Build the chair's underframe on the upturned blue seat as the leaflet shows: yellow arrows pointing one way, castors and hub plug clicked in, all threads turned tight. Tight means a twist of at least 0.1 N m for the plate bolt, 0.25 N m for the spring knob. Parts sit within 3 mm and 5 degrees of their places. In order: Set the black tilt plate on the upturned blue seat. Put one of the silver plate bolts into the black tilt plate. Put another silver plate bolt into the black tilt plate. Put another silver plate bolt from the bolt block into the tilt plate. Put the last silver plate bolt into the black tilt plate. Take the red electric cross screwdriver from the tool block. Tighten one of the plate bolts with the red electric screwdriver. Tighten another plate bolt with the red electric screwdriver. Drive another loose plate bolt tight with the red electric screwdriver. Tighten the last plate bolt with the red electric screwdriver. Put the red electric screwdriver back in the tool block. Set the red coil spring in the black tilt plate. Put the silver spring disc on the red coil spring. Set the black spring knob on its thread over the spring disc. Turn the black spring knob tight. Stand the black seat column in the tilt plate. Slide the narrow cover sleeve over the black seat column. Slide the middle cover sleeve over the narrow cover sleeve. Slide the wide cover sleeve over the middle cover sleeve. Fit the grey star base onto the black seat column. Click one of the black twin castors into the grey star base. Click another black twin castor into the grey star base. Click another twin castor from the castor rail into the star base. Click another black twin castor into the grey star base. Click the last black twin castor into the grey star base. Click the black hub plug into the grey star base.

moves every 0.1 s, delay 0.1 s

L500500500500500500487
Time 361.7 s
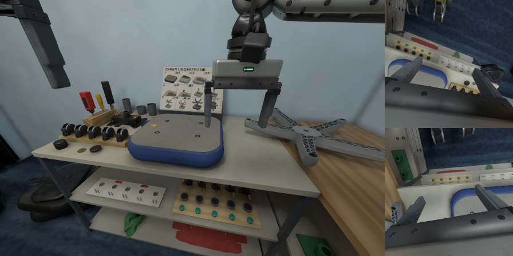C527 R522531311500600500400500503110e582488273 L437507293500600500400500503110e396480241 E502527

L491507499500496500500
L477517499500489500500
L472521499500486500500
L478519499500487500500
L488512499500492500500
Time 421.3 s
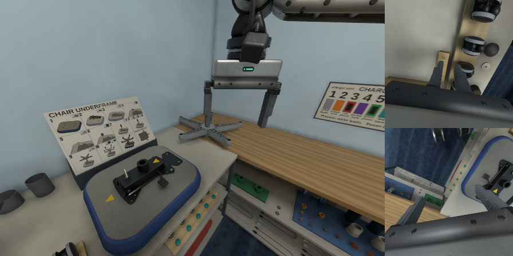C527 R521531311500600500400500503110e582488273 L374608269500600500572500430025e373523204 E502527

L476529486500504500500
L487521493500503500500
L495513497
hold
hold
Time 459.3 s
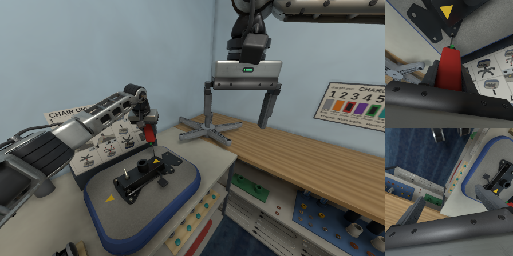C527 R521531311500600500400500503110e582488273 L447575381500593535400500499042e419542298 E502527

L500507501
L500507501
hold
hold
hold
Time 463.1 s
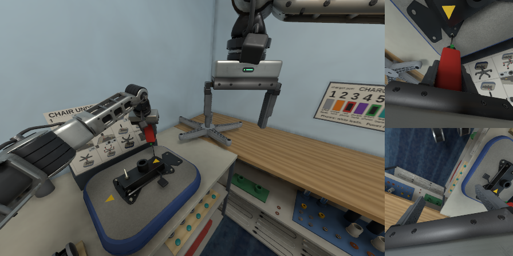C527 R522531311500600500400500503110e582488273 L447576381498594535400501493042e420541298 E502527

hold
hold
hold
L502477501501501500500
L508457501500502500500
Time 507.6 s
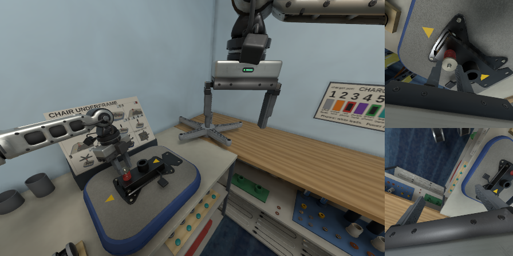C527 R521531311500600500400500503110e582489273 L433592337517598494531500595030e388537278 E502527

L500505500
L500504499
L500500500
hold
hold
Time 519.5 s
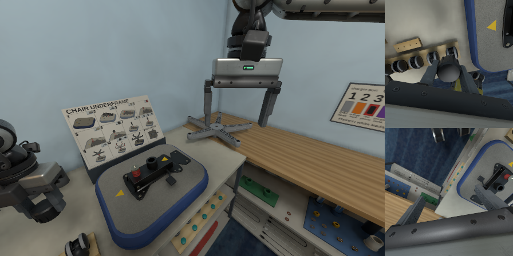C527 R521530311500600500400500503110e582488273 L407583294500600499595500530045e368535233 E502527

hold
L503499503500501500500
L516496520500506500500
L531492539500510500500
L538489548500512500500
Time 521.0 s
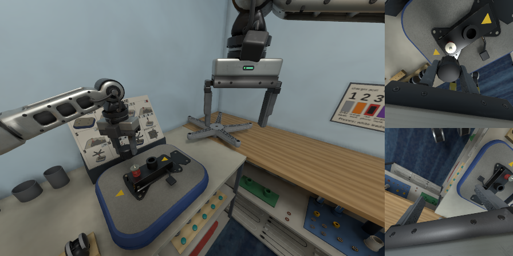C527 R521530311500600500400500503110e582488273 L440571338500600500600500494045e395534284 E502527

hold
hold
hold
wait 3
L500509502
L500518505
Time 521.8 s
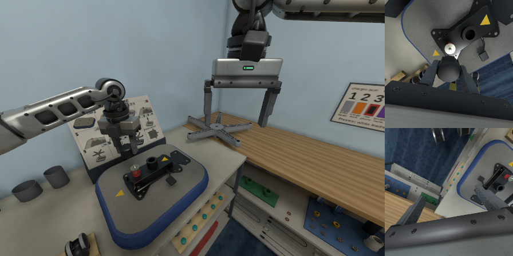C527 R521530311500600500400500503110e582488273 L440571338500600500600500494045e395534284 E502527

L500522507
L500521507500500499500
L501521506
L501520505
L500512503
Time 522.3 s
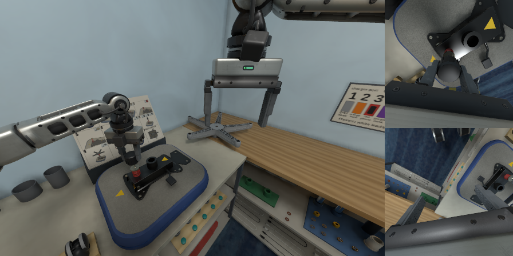C527 R521530311500600500400500503110e582488273 L440583341501600500600499495045e396538285 E502527

L500504501
hold
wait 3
L500500501
L500501501
L501503501
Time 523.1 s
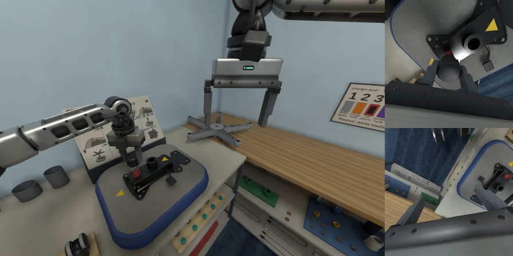C527 R521530311500600500400500503110e582488273 L440585342501600500600499495045e396540285 E502527

L501505500
L500506500
L499506499
L499508500
L500500500
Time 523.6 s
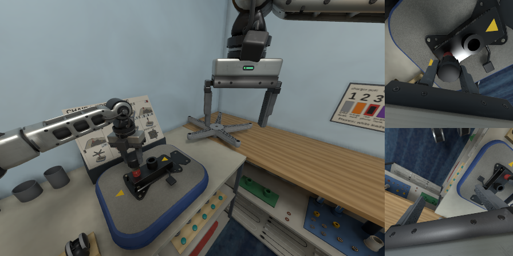C527 R521530311500600500400500503110e582488273 L440586343501600501600499494045e396540286 E502527

hold
hold
hold
hold
hold
L499490500
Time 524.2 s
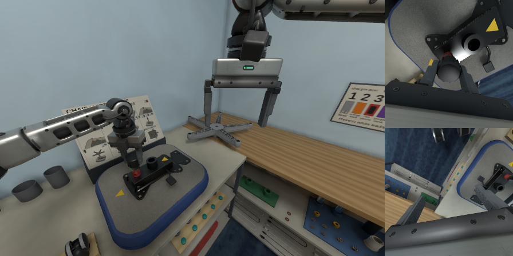C527 R521530311500600500400500503110e582488273 L441586342501600500600499495045e397540285 E502527

L498480499
L499475500
L500475500
L500476500
L499477500
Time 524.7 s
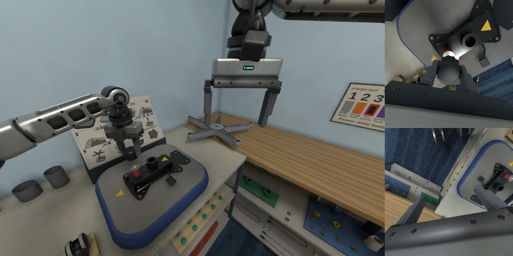C527 R521530311500600500400500503110e582488273 L440576342501600500600499494045e397536286 E502527

L499485500500500501500
hold
hold
hold
L501509500
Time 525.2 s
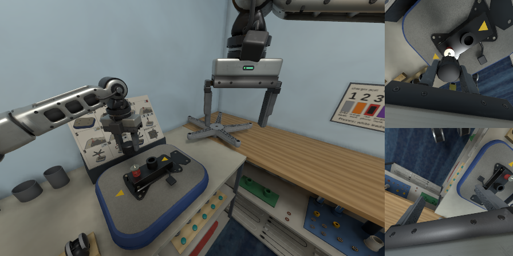C527 R521530311500600500400500503110e582488273 L440571342500600500600500494045e398534286 E502527

L501518500
L500523500500500499500
L500522500
L501522500
L501520500
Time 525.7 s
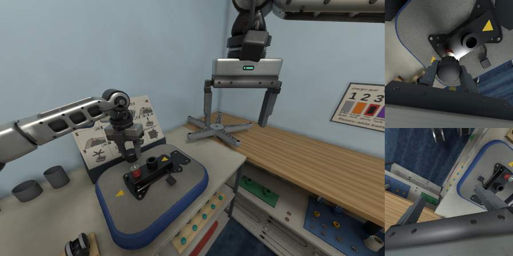C527 R521530311500600500400500503110e582488273 L440579342501600500600499495045e397538286 E502527

L501513499
hold
hold
hold
L500500501
hold
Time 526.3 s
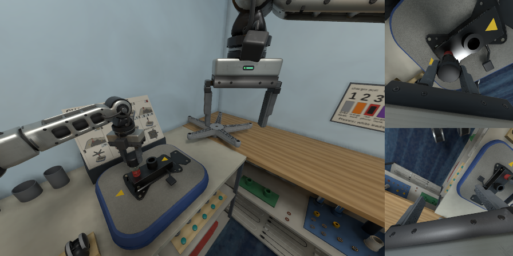C527 R521530311500600500400500503110e582488273 L440585342501600500600499494045e397540285 E502527

L500502501
L500504501
L500506500
L500506500
L500507499
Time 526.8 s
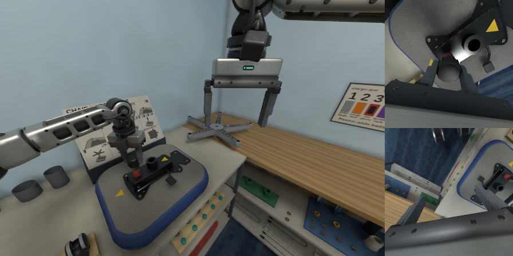C527 R521530311500600500400500503110e582488273 L440586343501600500600499494045e397540285 E502527

L500500500
hold
L500500500500500500500
hold
hold
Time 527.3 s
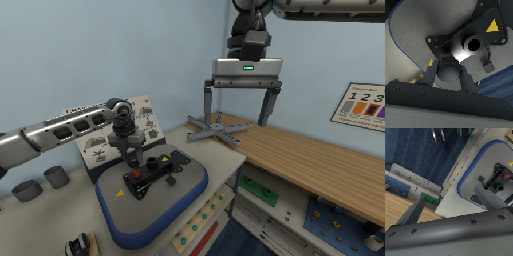C527 R521530311500600500400500503110e582488273 L440586343500600500600500494045e397540285 E502527

hold
L499490500
L499480499
L500474500
L500475500
L500476500
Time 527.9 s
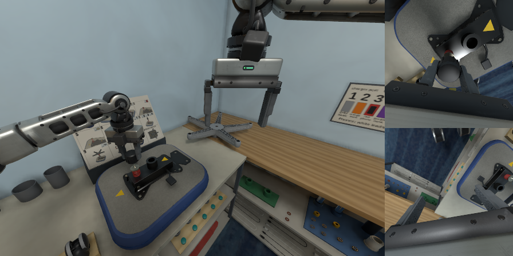C527 R521530311500600500400500503110e582488273 L440579342500600501600500495045e397538286 E502527

L499478500
L499486500
hold
hold
L500500500
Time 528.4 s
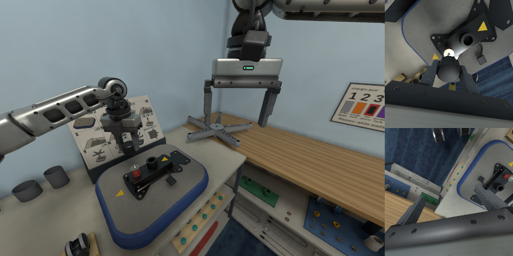C527 R521530311500600500400500503110e582488273 L440571342501600501600499494045e398534286 E502527

L500501500
L500509500
L501518499
L501522499
L500521500
L500521500
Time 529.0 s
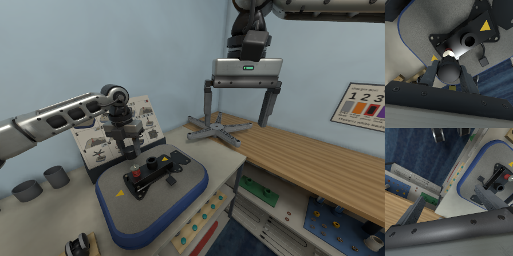C527 R521530311500600500400500503110e582488273 L440577342500600500600500495045e397537286 E502527

L501520500
L501513500
hold
hold
hold
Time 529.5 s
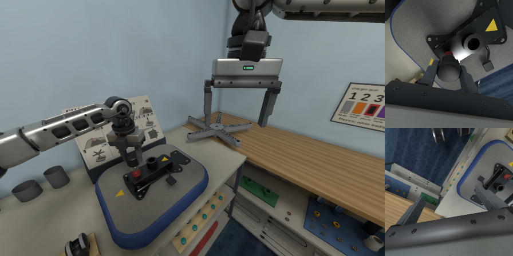C527 R521530311500600500400500503110e582488273 L440585342500600500600500494045e397540285 E502527

hold
hold
hold
L501499500
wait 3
L499501500
L499502501500500501500
L499503501
L500504500
L500505499
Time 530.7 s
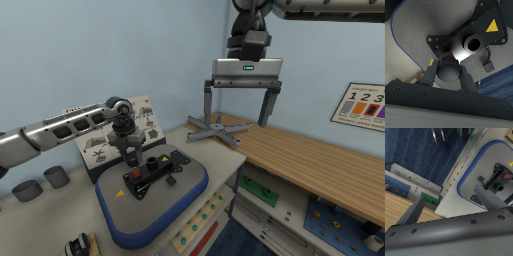C527 R521530311500600500400500503110e582488273 L440585342500600500600500495045e397540286 E502527

L500506500
L500507500
L500500500
hold
hold
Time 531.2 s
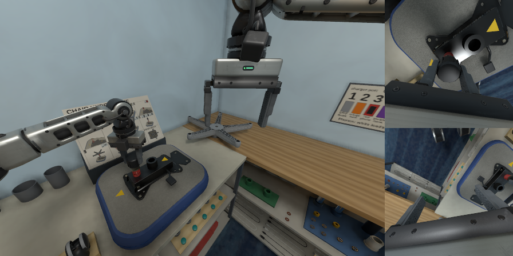C527 R521530311500600500400500503110e582488273 L440586342500600500600500494045e397541286 E502527

hold
hold
hold
L500490500
L499480500
L499475500500500499500
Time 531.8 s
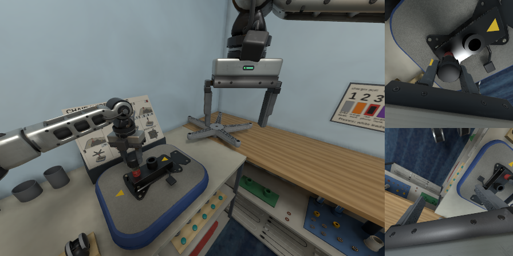C527 R521530311500600500400500503110e582488273 L440585342500600500600500494045e397540285 E502527

L500475500
L500475500
L500477500
L499486500499500500500
hold
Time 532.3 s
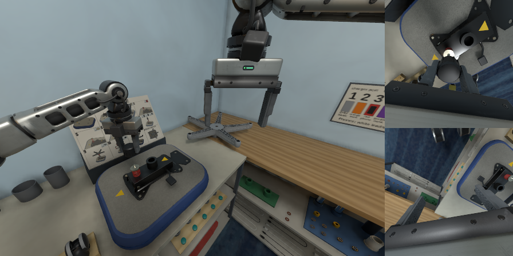C527 R521530311500600500400500503110e582488273 L440572342500600500600500494045e398535286 E502527

hold
hold
hold
hold
L501509500
L501519500501500500500
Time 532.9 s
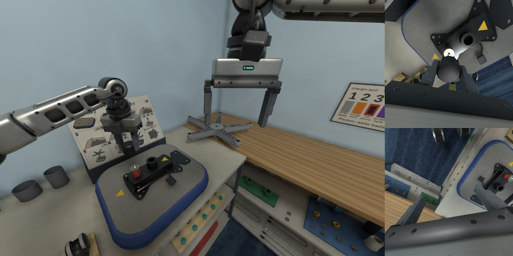C527 R521530311500600500400500503110e582488273 L440571342501600500600499494045e398534287 E502527

L500523499
L500523499501500500500
L501522499
L501521499501500501500
L500513500
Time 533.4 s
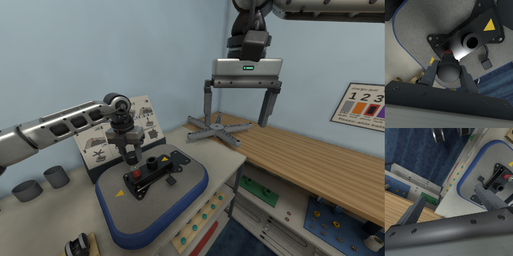C527 R521530311500600500400500503110e582488273 L440583342500600501600500494045e397539285 E502527

hold
hold
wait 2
L500500500500500499500
L500501500
L500504500
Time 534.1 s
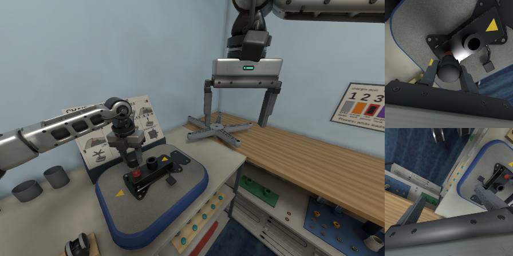C527 R521530311500600500400500503110e582488273 L440586342500600501600500494045e396541285 E502527

L500505500
L500506500
L500506499
L500506499
L500504500
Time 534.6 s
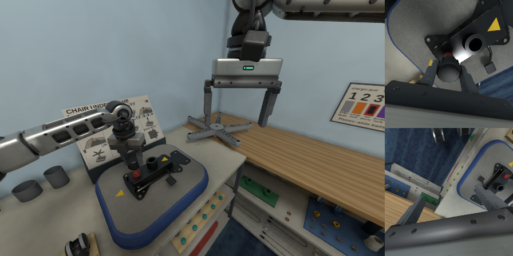C527 R521530311500600500400500503110e582488273 L440588342501600501600500494045e396542285 E502527

hold
hold
L500503500499523500496
L500503500500545501500
L500503500500554501500
L500503500500555501500
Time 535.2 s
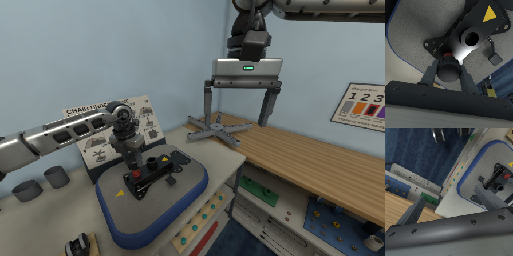C527 R521530311500600500400500503110e582488273 L440589342501600501593500464045e396542285 E502527

L500503500500555501500
L500503500500555501500
L500503500501555501500
L500503501501555501500
L500503501501555501500
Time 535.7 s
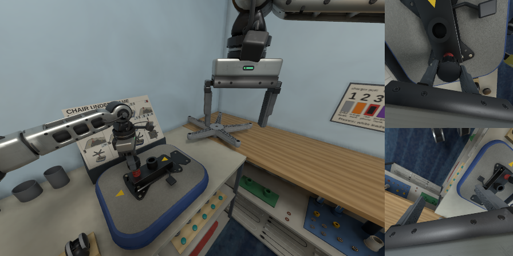C527 R521530311500600500400500503110e582488273 L440589342501600500529500404045e396542285 E502527

L500503501502555501500
L500503501502555501500
L500503501501555501500
L500502501501555500500e499495500
L500502501501555500500
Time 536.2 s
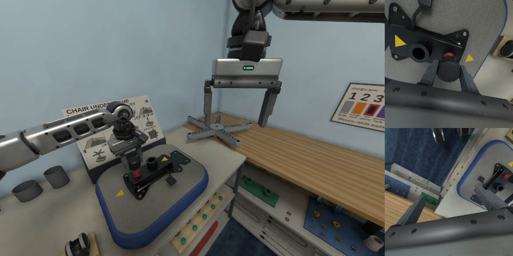C527 R521530311500600500400500503110e582488273 L440589342500600500435500424045e396541285 E502527

L500502501501555500500
L500502501501555500500
L500502501501555500500
L500502501501552500500
L501502501501533500500
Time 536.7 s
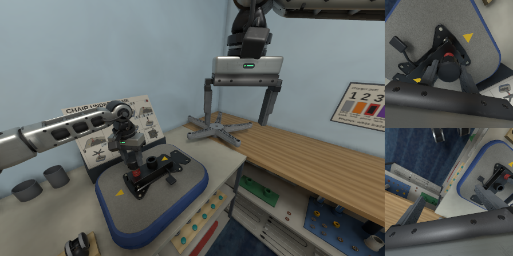C527 R521529311500600500400500503110e582488273 L440588342501600500403500524045e396539285 E502527

L501502501501513500500
hold
hold
L500502501500500500510
L499502500500497500509
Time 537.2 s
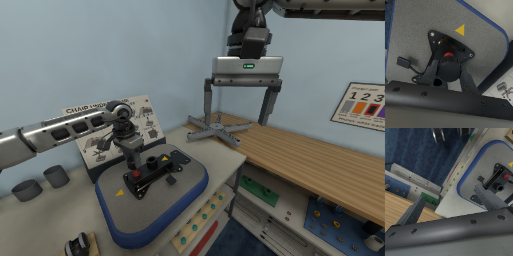C527 R521530311500600500400500503110e582488273 L440588342501600501414500551045e396539285 E502527

L499502500501479500500
L499500500501459500500
L500500500500449500500
L500500500499447499500
L500500500500447499500
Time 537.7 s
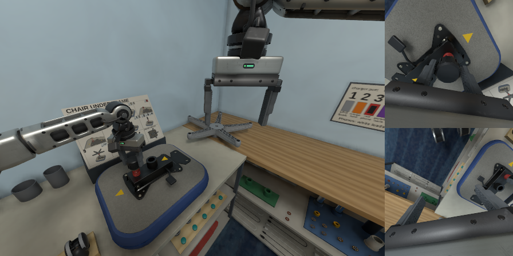C527 R521530311500600500400500503110e582488273 L440589342500600501401500513054e396540285 E502527

L500500500500447500500
L500500500500447500500
L500500500500447499500
L500500500500447499500e500499500
L500500500499447499500
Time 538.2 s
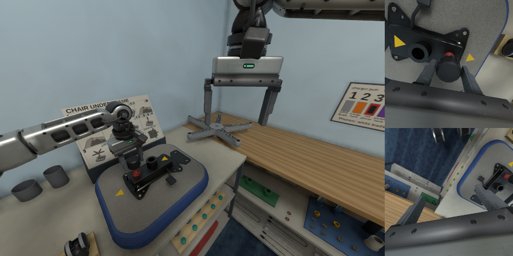C527 R521530311500600500400500503110e582488273 L440589342500600501442501419054e395541284 E502527

L500500500499447499500
L500501500500447500500
L500500500500447500500
L500500500500447500500
L500500500500447499500
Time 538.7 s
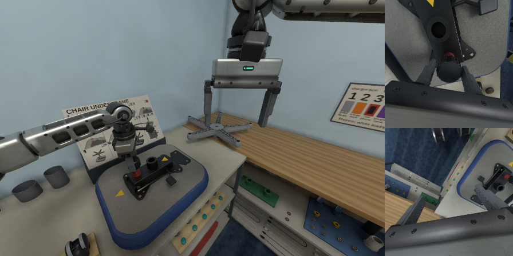C527 R521530311500600500400500503110e582488273 L440590342500600501526501403054e396542285 E502527

L500500500500447499500
L500500500500447500500
L500500500500447500500e500499500
L500500500500447499500
L500500500500447499500
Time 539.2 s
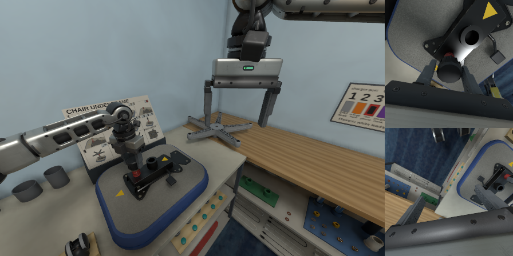C527 R521530311500600500400500503110e582488273 L440590342500600501595500468054e396543285 E502527

L500500500499447499500
L500500500499447499500
L500500500500447500500
L500500500500447500500
L500500500500447500500
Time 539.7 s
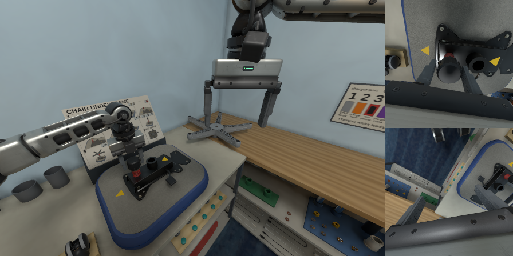C527 R521530311500600500400500503110e582488273 L440590342501600501579499561054e396544284 E502527

L500500500499447499500
L500500500499447499500e500499500
L500500500500447500500
L500500500500447500500
L500500500500451499500
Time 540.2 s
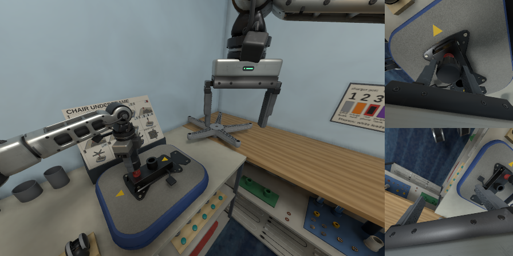C527 R521530311500600500400500503110e582488273 L440590342501600501494499600054e396544285 E502527

L500500500500469499500
L500500500500488500500
hold
L500500500500501500496
hold
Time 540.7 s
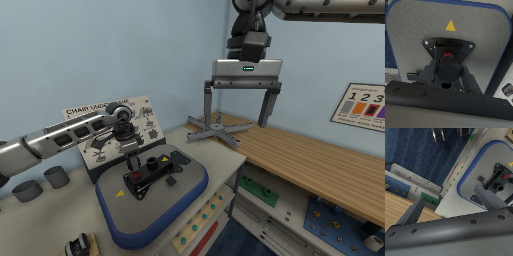C527 R521531311500600500400500503110e582489273 L440590342500600501440499580054e396545284 E502527

hold
L500500500500500500496
hold
L500500501500500500496
hold
